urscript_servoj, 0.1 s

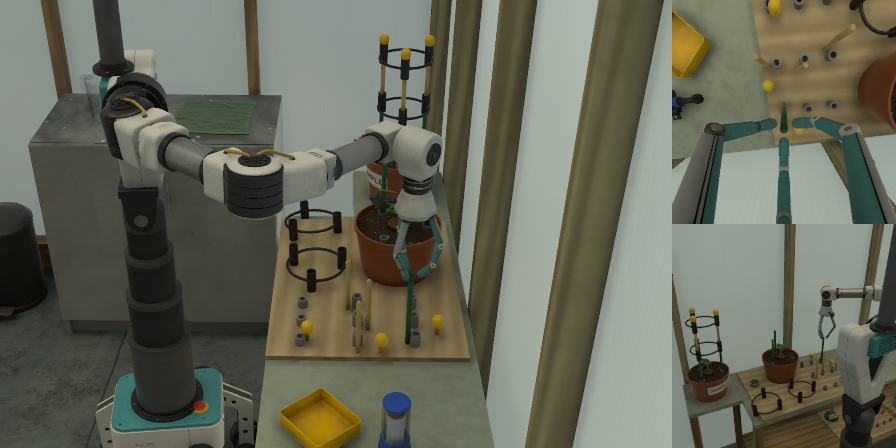R joints 97 56 -100 100 93 -85 -2, 590 -339 1011, 0 0 -100, 70 72 0, 25, tips 0 -18 199, 17 10 199, -16 9 200. Torso joints 423. Base. Camera 255 -1845 2074, 10 85 -52, 99 -11 0
servoj([1.6991, 0.9811, -1.7512, 1.7459, 1.6162, -1.4827, -0.0402])
rq_move(219)
set_thumb([0.000, -0.018, 0.199])
set_index([0.017, 0.010, 0.199])
set_middle([-0.016, 0.009, 0.200])
set_torso([0.423])
set_base([0.000, 0.000, 0.0000])

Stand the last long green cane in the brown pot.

servoj([1.6611, 0.9813, -1.7609, 1.7436, 1.5873, -1.4439, -0.0399])
rq_move(234)
set_thumb([0.000, -0.015, 0.198])
set_index([0.014, 0.008, 0.198])
set_middle([-0.012, 0.007, 0.199])
set_base([0.000, 0.000, 0.0001])
